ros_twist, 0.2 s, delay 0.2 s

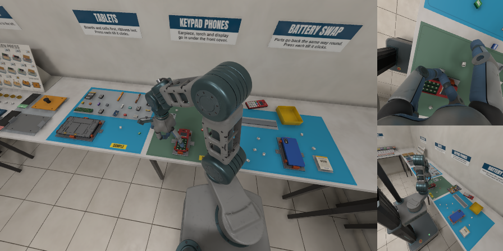R 388 324 76, 0 0 -100, 88 -47 0, 0, tips 0 -7 157, 98 0 156, 0 8 157, -97 0 156. Base. Camera 13 171 694, 59 6 -81, 11 -99 0

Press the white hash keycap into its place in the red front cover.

twist: {linear: {x: -0.032, y: -0.061, z: -0.001}, angular: {x: 0.01, y: -0.01, z: -0.74}}
gripper: {position: 0.000}
thumb: {thumb_x: 0.000, thumb_y: 0.000, thumb_z: 0.000}
index: {index_x: 0.000, index_y: 0.000, index_z: 0.000}
middle: {middle_x: 0.000, middle_y: 0.000, middle_z: 0.000}
ring: {ring_x: 0.000, ring_y: 0.000, ring_z: 0.000}
cmd_vel: {linear: {x: 0.000, y: 0.000}, angular: {z: 0.00}}
